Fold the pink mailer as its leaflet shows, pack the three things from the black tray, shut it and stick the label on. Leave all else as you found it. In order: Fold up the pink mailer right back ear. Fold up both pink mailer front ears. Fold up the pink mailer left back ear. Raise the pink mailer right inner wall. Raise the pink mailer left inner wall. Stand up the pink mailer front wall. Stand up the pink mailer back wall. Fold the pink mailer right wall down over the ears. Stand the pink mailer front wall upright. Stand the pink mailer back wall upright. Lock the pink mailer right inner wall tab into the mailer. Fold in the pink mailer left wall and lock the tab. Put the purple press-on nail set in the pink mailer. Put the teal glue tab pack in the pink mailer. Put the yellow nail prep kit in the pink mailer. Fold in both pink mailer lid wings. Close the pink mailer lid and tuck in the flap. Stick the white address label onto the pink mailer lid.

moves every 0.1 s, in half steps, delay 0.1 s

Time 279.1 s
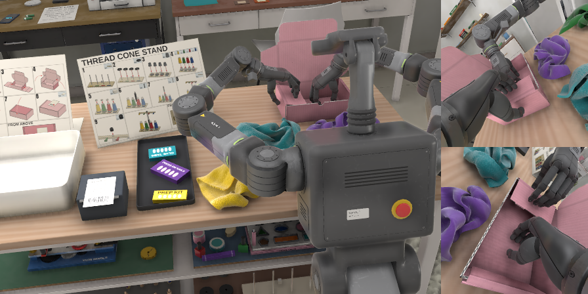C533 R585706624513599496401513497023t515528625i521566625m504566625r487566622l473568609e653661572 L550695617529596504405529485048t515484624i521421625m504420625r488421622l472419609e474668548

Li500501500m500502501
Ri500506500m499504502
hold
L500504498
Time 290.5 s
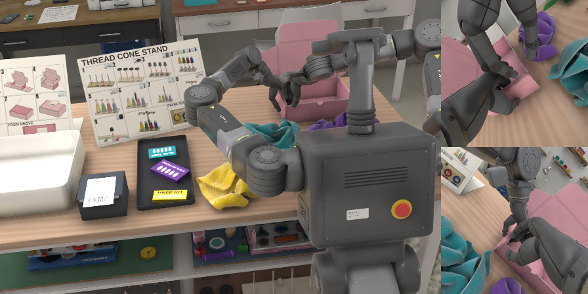C533 R551687602493598518464481591031t515524625i521570626m504570625r487570622l473572609e641628563 L545705618504600499401504491003t515460622i519442624m504442624r488441620l473440609e481663552

R503518505
R502520502
Rm499502500
hold
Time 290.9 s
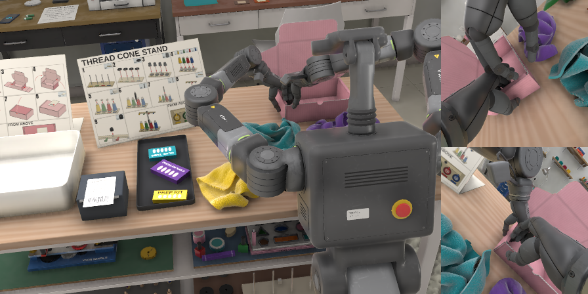C533 R551689603493598519464480591030t515524625i521570626m504568625r487570622l473572609e640628563 L545705618503600499401503490003t515460622i519442624m504442624r488441620l473440609e481663552

hold
R502512502m499503501 Lt503474487i501515494m500506498r499501500
R502518502 Lt502481492i502511496m500504499r499500500
R504522503m500504501 L498510498t501487495i501508498m500503500r499499500
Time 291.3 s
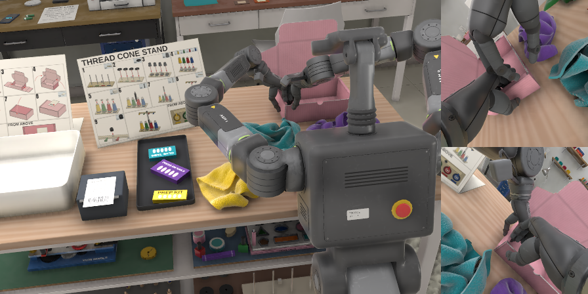C533 R551690603493598519464479591030t515524625i521570626m504568625r487570622l473572609e640628563 L545705618503600499401503490003t515460622i520442624m504442624r488441620l473440609e481663553

R504526501m500504501 Lt500491497i500505499m500502500r500499501
R504530501 Lt500493498i499503499m500501500r500499501
R504532503i499500500 Lt500495499
R504532503 Lt499497499
